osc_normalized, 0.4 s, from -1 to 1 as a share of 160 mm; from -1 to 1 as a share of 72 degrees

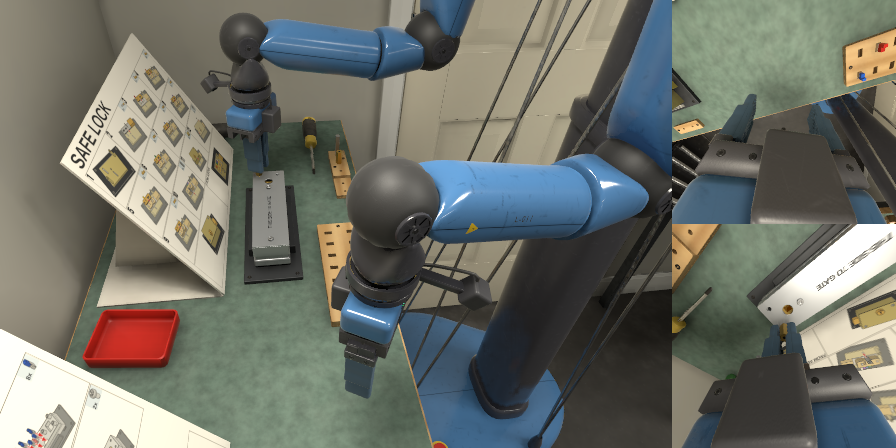R 458 -148 91, 0 0 -100, 46 89 0, 11. L 330 286 114, 0 0 -100, -49 -87 0, 75. Base. Camera 419 570 575, -11 -74 -67, -99 13 2

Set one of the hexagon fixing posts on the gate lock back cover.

[0.000, 0.000, 0.000, 0.001, 0.000, -0.624, 1.00, 0.000, 0.000, 0.000, 0.000, 0.000, 0.000, -0.60, 0.000, 0.000, 0.000]
